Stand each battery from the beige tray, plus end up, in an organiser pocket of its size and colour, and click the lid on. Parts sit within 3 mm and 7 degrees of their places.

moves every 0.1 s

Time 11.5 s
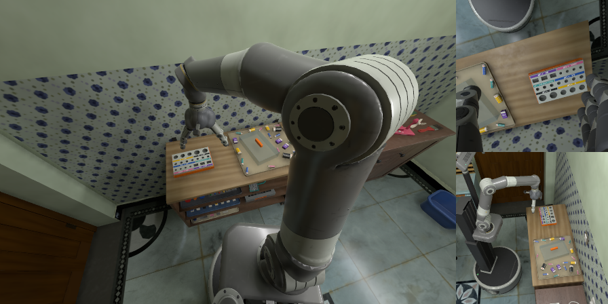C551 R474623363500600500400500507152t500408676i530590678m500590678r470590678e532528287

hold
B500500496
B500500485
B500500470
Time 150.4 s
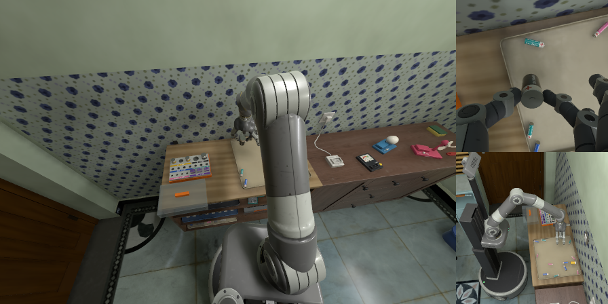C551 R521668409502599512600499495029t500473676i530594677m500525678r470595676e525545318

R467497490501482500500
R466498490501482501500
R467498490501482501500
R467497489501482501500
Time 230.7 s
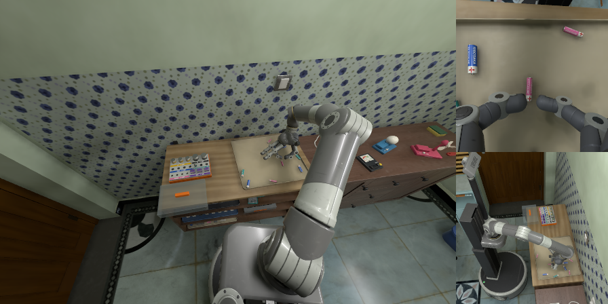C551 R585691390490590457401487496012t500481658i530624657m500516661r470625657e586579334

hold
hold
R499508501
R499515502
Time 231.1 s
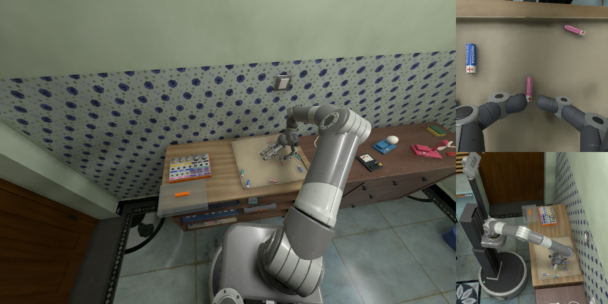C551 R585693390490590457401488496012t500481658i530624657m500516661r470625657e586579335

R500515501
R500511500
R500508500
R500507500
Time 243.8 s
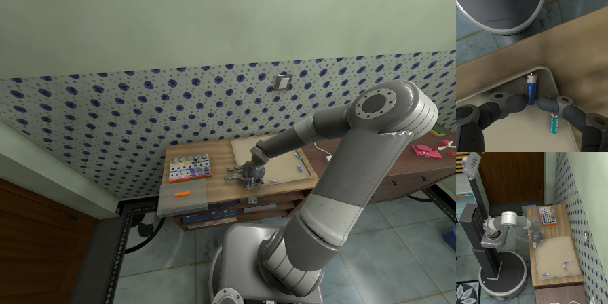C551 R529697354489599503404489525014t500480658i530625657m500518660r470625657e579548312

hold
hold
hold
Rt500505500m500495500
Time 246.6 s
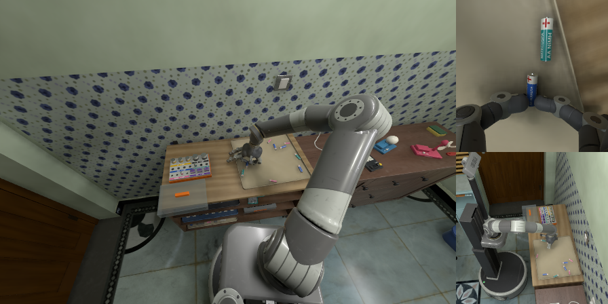C551 R530698387490599503404489525007t500483658i530617663m500513660r470618663e582563326

Rm500499500
Rt500500499m500499500
Rt500498500m500502500
Rt500497500m500503500
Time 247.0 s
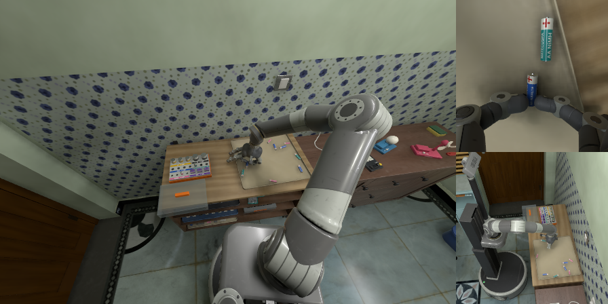C551 R530698387490599503404489525008t500483657i530617663m500514660r470618663e582563326

Ri500502499m500504500r500502499
Rt500498500i500505497r500504497
Ri500505496m500502500r500505496
Ri500504497r500504496
R500494500i500503497
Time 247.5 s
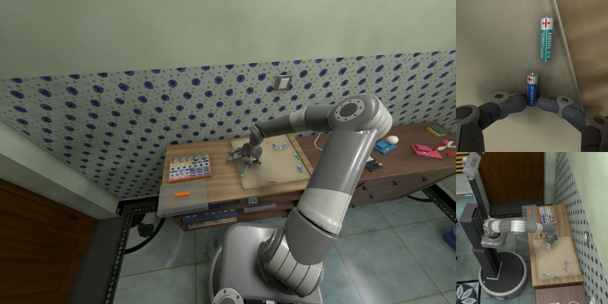C551 R530698387490599503404489525014t500480657i530622659m500518660r470623659e582563326

R500484500r500502498
R500479497505500499500r500505496
R499482493511501497500e488471478
R498487490515502496500i500503497r500503497e477467477
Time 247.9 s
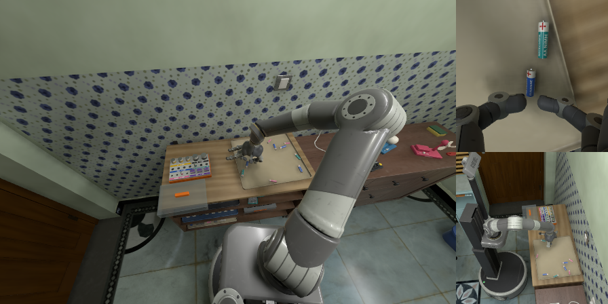C551 R530690386492599511404489525014t500480657i530620661m500518660r470624658e579555320

R498493489516502496500i500503497e462465479
R498496490514502497500e453468483
R498497493511501497500i500503497e458477488
R499498495508501498500i500503497e467485491
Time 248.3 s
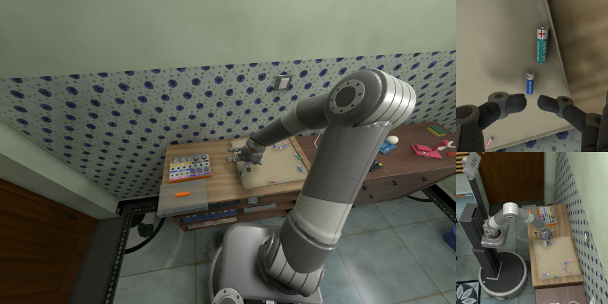C551 R530688383497595532404489525014t500480657i530619662m500518660r470625657e562542312

R501499496506501499500i500506495e476491493
R500499496506501499500i500507494
R499500496505501498500i500507493e488496498
R499506496504501498500i500503497e498502504
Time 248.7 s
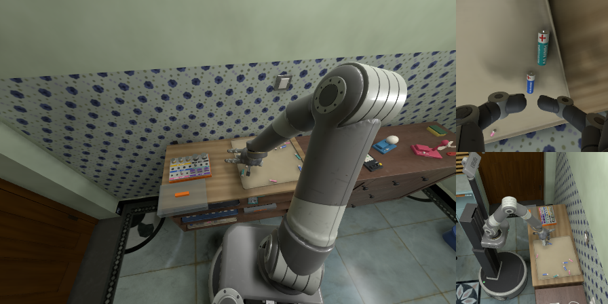C551 R529687381499592540404488525014t500480657i530623658m500518660r470625657e554538310

R499509498504501499500i500502498e506506509
R499506499503500500500e506505506
Ri500504496e503501502
R499500500
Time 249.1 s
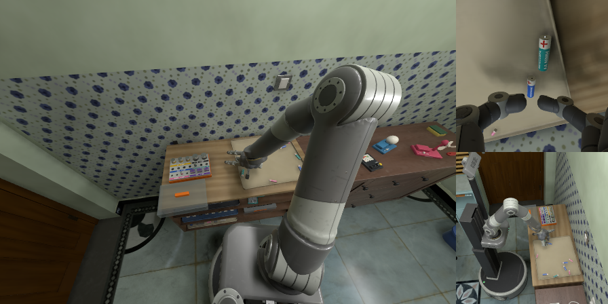C551 R529690380500590544404488525014t500480657i530622659m500518660r470625657e556540312

hold
R500502500i500504496
R499509500
R498515500
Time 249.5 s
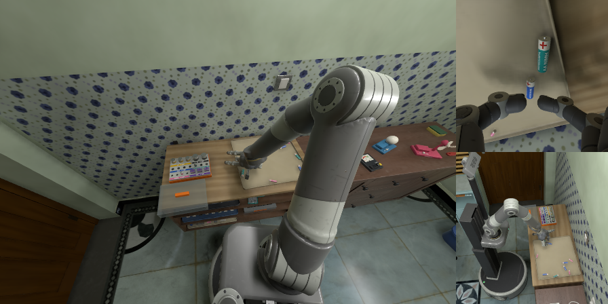C551 R529691380500590544404488525014t500480657i530622660m500518660r470625657e557542314

R499514501
R499510501
R499508500
R500507500
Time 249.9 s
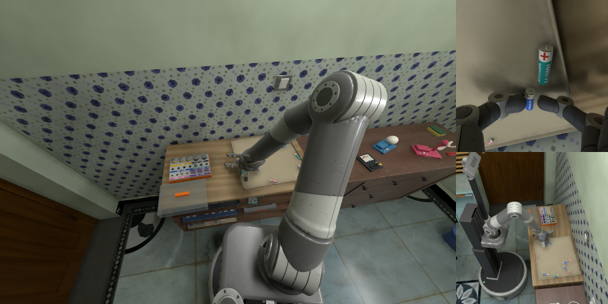C551 R528697380500590544404488525014t500480657i530622660m500518660r470625657e559546319

hold
R501501500
Rt500501500i500503497m500499500
R500500500t500505500m500495500
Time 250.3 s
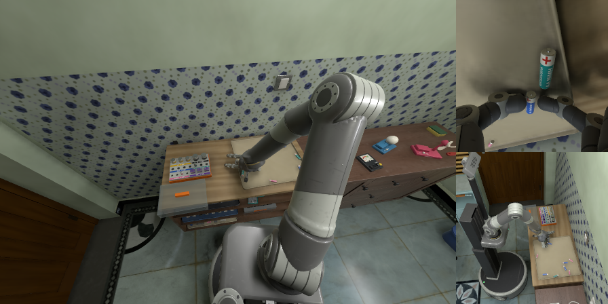C551 R528698380500590544404488525014t500480657i530622660m500518660r470625657e560547320

hold
Rm500495500
Rt500499500m500499499
Rt500499499i500502498m500498498r500497503
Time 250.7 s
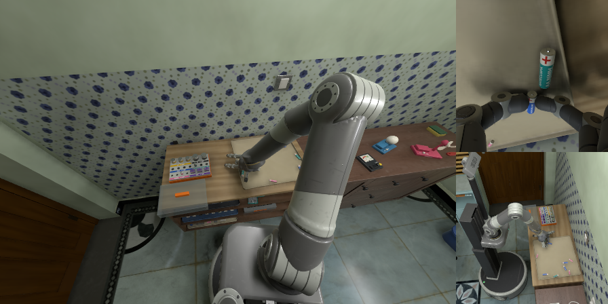C551 R528698380500590544404488525007t500483658i530621660m500514661r470625657e560547320

Rt500500499i500501499r500495505
Ri500500499m500498500r500494505
Rt500501500i500501499r500497502
Ri500501499r500498501
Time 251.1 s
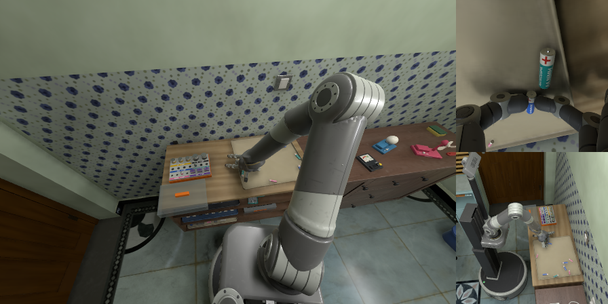C551 R528698380500590544404488525007t500483657i530617664m500513660r470619662e560547320

Rr500497502
hold
Rt500502499i500502498m500497499r500495504
R500499500t500503499i500501499r500494505
R498491500499501500500i500500499r500493505
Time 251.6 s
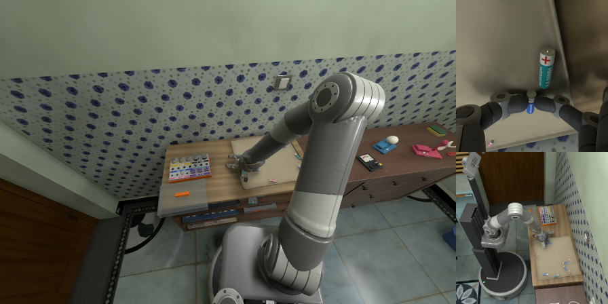C551 R528698380500590544404488525007t500483658i530614666m500513660r470614666e560547320

R494479499498501500500i500501499r500494504
R489478499496501501500i500501499m500496498
R485485499495502501500r500497502
R484492501495502501500r500497502
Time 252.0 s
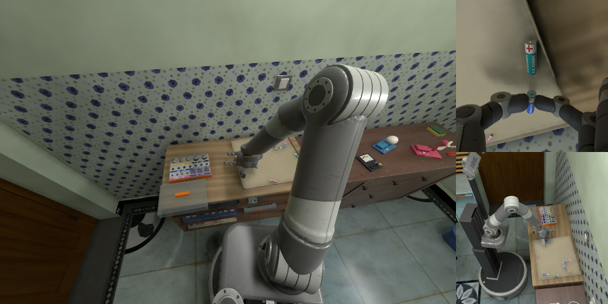C551 R524690380500592539405488527007t500483658i530610669m500513660r470608669e550540313

R484494500495502501500
R484494499495503501500
R484494498495503501500e511503503
R480493498493503502500e517506506
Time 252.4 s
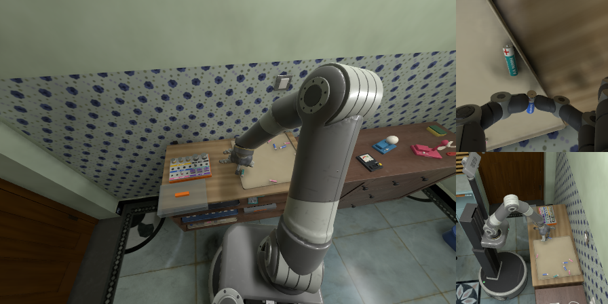C551 R517687380500595533406489532007t500483658i530610669m500513660r470606671e549540313

R468489498489504503500e517510511
R455486497485506505500
R449485497483507506500
R448485497483507506500
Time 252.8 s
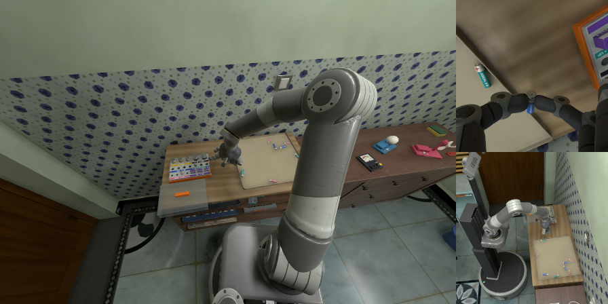C551 R499682378496599513410491542007t500483658i530610669m500513660r470606671e554545320

R449486497483507507500
R449488497484507507500
R450490497485507508500
R450492497485507508500e493529527
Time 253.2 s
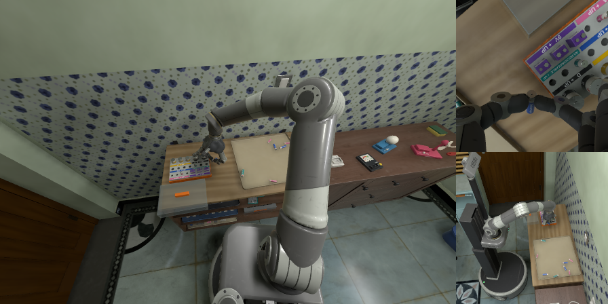C551 R476676376486598490415494553007t500483658i530610669m500513660r470606671e551555330

R451494497485508509500
R451497497485508509500
R451498497486508510500
R451499496486508510500
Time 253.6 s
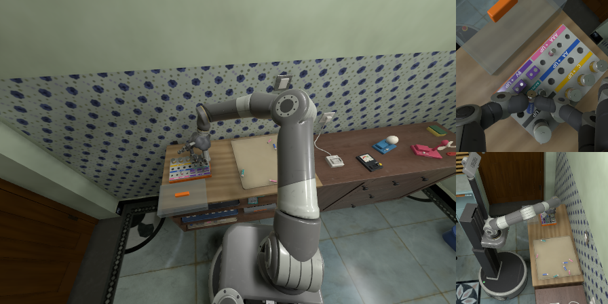C551 R454674374471591470423497564007t500483658i530610669m500513660r470606671e546569341

R452500497486508511500
R452500497487508511500
R454502497488508511500
R460505496490508510500e494533513
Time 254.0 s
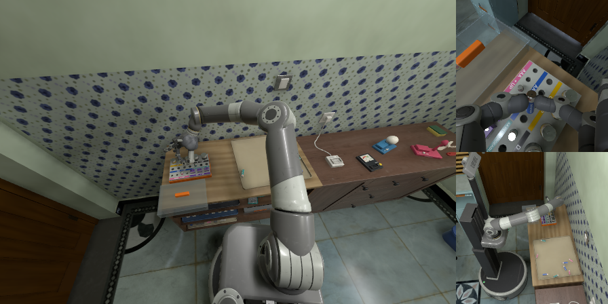C551 R432674372454578457431500572007t500483658i530610669m500513660r470606671e539584349

R475512498494506507500
R490515500
R498510500
hold
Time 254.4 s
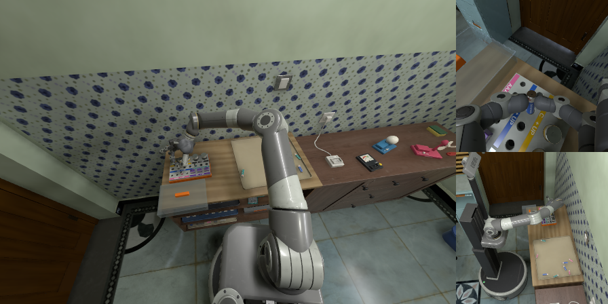C551 R425678371448572455435500576007t500483658i530610669m500513660r470606671e538592352

hold
hold
R500504500500500501500
R500508500i500505496m500497499r500501499
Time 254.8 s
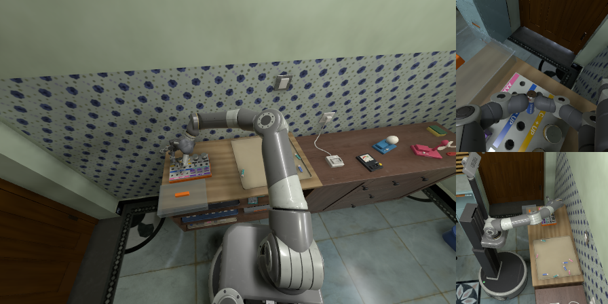C551 R425679371447572455435499576007t500483658i530610669m500513660r470606671e538592352

R500509500t500502499i500506495m500498499r500503498
R500507500i500507495r500505497
R500506500i500508494r500506496
R500505500i500508494r500505496
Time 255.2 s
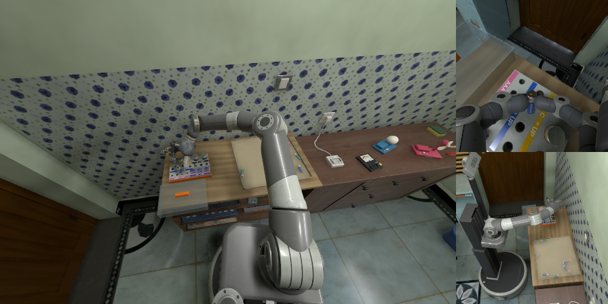C551 R425682371447572455435499576007t500483658i530613666m500513660r470610668e538594352

R500503500498500503500m500499499r500504497
R500502500495500506500i500504496r500504497
R502502502494500506500t500501499
R503503502496500504500i500503498r500502498
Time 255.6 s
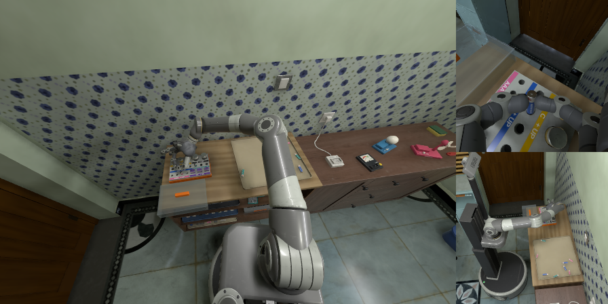C551 R425684372443566451435499576007t500483658i530616665m500514660r470615665e540600354

R502502501502500498500r500502499
R503500502508500491500
R503499502511500488500r500501499
R503499502511500487500
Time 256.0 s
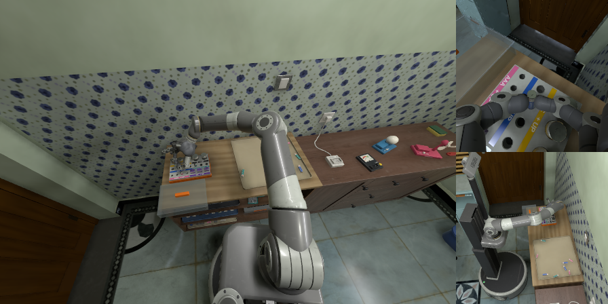C551 R426684373449575457435499576007t500483658i530618663m500514660r470617663e537593352

R502499502511500487500
R502499501511500487500
R501499501511500487500r500501500
R501500501511500488500
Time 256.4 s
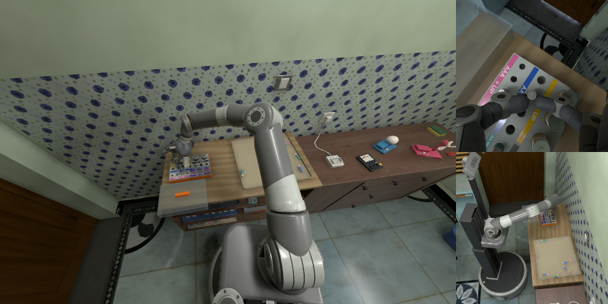C551 R427685374465589471435499576007t500483657i530618663m500514660r470618663e527580346

R501503500510500488500
R500505500510500489500
R499506499510500489500
R499506499509500490500
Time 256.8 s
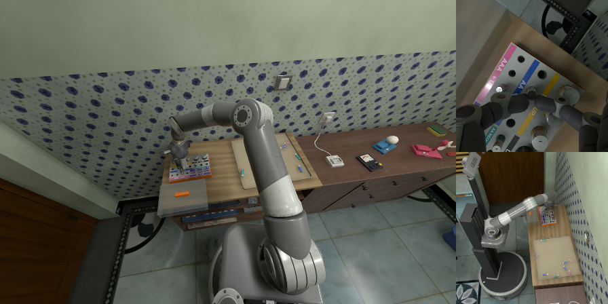C551 R428686374479596483435499576007t500484657i530618663m500514660r470618663e516573340

R499503499505500493500
hold
hold
Rm500499500r500501499
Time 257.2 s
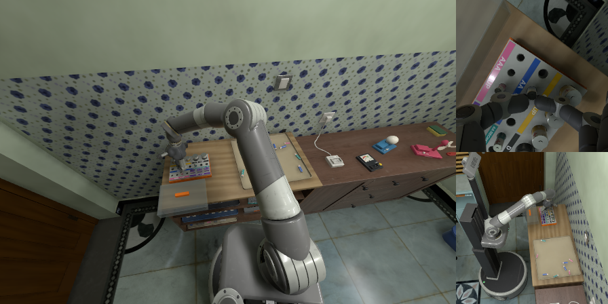C551 R428688374487599489435500576007t500484657i530618663m500514660r470618663e512572338

R499500499i500501499r500500499
Rt500499500i500501500m500501500r500500501
Rt500497500m500502500
Ri500501499
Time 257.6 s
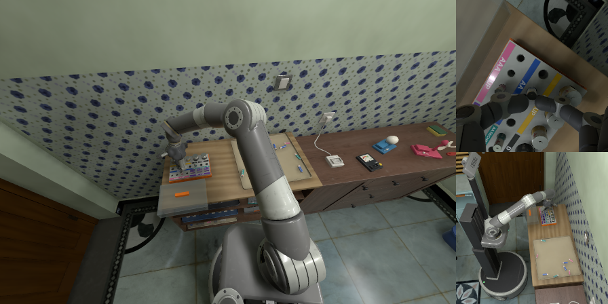C551 R427688374487599489435500576008t500483657i530617663m500514660r470617663e512572338

Rt500499500m500502500r500501500
R501498500i500504497r500504497
R503489501i500505496r500505496
R508480502501500500500e510488496
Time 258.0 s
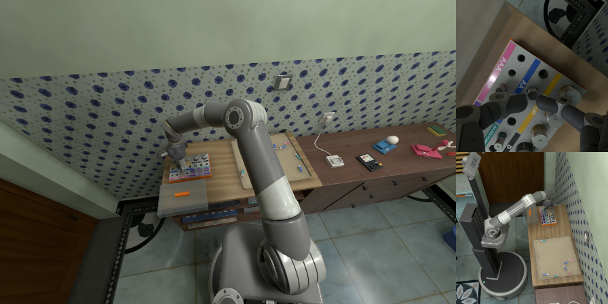C551 R428686374487599489435500576011t500482657i530621660m500516660r470620661e513571337

R524481506503501499500i500503498r500505496e518482494
R541488511504502497500t500498501i500502498m500502500e524479493
R549494513504503497500
R551498513504503497500i500502498
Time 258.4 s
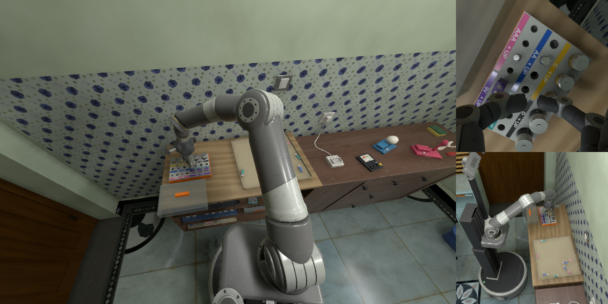C551 R443680378489599495437497578014t500481658i530622659m500517660r470624658e522562334

R552500513504503496500t500499500i500503497
R552500513504504496500
R551500514504504496500
R551500514504503496500
